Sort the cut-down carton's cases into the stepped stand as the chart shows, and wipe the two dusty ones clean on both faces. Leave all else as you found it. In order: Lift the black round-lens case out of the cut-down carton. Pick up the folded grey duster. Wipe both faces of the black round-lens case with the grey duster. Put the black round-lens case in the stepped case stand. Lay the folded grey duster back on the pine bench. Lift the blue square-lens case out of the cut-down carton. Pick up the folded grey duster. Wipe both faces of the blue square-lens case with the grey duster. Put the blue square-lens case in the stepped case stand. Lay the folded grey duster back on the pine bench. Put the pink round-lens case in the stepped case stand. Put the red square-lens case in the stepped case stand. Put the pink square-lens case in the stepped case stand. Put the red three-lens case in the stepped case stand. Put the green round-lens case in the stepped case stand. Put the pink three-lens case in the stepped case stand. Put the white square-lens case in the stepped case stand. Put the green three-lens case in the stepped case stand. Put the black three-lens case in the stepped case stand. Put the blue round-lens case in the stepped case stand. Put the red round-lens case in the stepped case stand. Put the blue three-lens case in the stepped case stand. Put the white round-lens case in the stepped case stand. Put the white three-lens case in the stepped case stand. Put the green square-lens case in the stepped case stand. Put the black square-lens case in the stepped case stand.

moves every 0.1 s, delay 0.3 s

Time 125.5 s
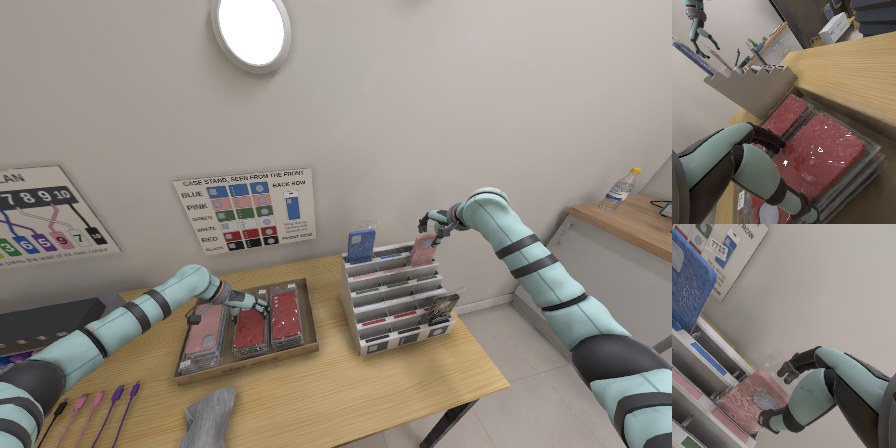C535 R569601378496599514478485596046t513510604i521568605m506569605e601587285 L438654349502600500403502478077t513507604i518418605m503417605e391594279 E506532

R500485499
R500475499
R500466499
R499460497
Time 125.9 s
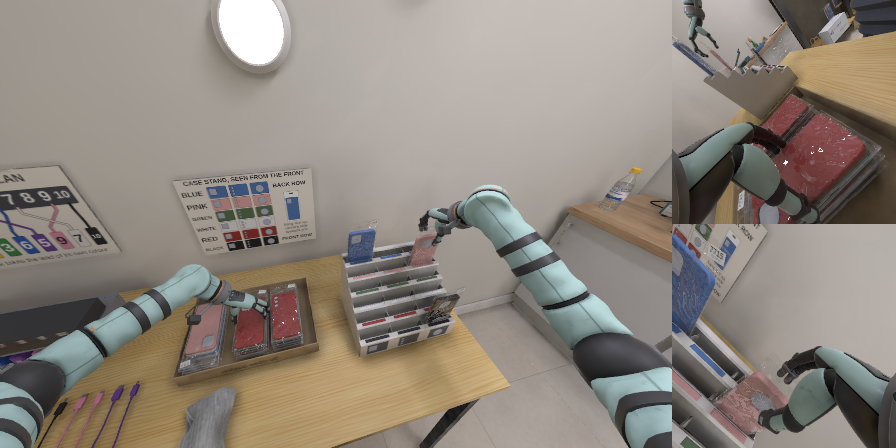C535 R569598378496599514478485596046t513510605i521568605m506569605e601585286 L438654349502600500403502478077t513507604i518418605m503417605e391594279 E506532

R494458490497501501500 L499498499
R487459482494502503500 L500496499
R481463475491503504500 L500492499
R477467469489504505500 L501486498501500500500
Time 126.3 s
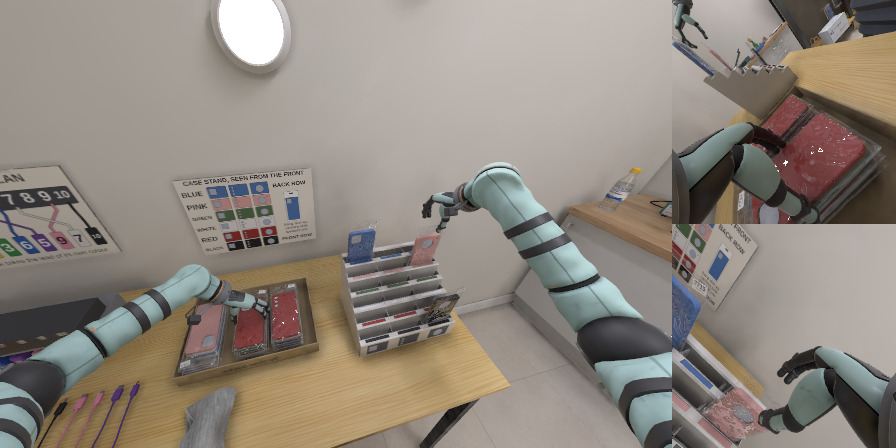C535 R568583377496599513478486597046t513510605i521568605m506569605e601576290 L438654349502600500403502478076t513507604i518418605m503418605e391594279 E506532

R476468467488505506500 L504480496503503500500
R475469466488505506500 L508476495506506500500
R473471467487505506500 L511478494509509500500
R469475469486506507500 L515482492512512500500
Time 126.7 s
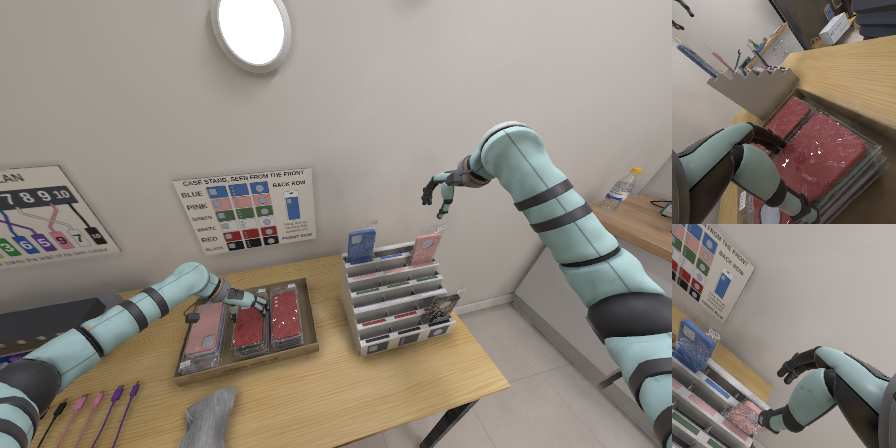C535 R560568365490599500484498599046t513510605i521568605m506569605e602565292 L439650349502600501402502478076t513507604i518418605m503418605e389591278 E506532

R464484473486507507500e489475507 L516485492513513500500
R459494479486509506500e483481509 L515486492512512500500
R456506486486510505500e478488511 L515486492512512500500
R455515493487510504500e474494512 L515486492513513500500
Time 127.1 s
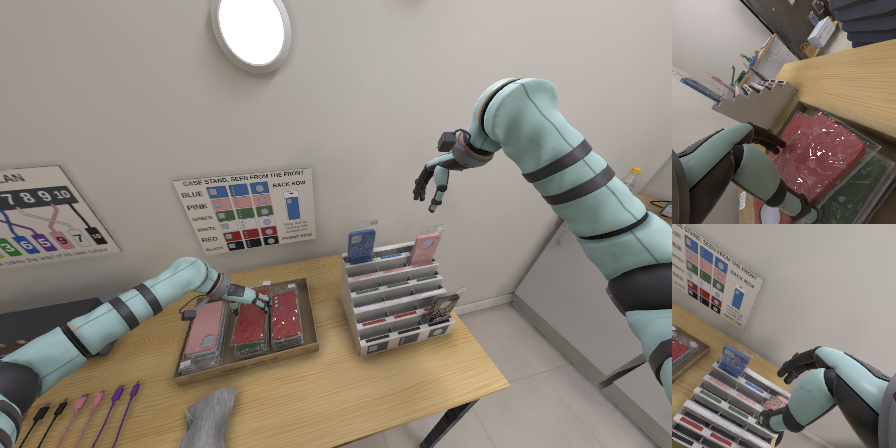C535 R546557352480597483493516598046t513510605i521568605m506569605e600552294 L444641347503599516400504494076t513507604i518418605m503418605e386590276 E506532

R457522499488510503500e470502513 L516486492513513501500
R460527503490510503500 L516485492512513501500
R462531506491510502500 L515485492512513500500t501487502i499508501m500504500
R464532508492510502500 L516486492512513500500
